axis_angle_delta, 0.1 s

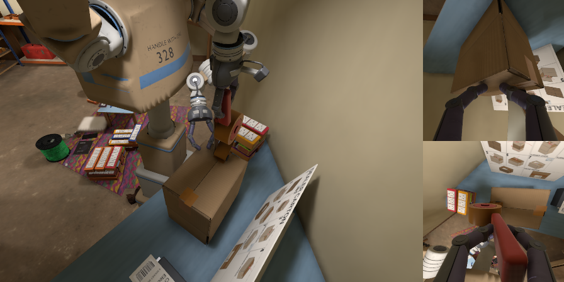R 329 -176 457, 5 22 -97, -22 -95 -23, 15, tips 0 -5 145, 0 26 146. L 257 -128 232, 38 -64 -66, 86 51 0, 20, tips 0 18 145, 0 -18 146. Base. Camera 403 -594 741, -18 69 -70, 95 31 7

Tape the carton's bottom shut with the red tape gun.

right position: -0.7 -2.9 0.0; rotation: -0.83 0.55 0.02 0.6; gripper: 0.1; thumb: 0.0 2.7 -1.7; index: 0.0 -3.6 -1.6
left position: 0.0 0.0 -0.6; rotation: 0.78 0.60 -0.19 0.6; gripper: 3.8; thumb: 0.0 0.7 0.2; index: 0.0 -1.0 0.3
base: 0.0 0.0 0.0
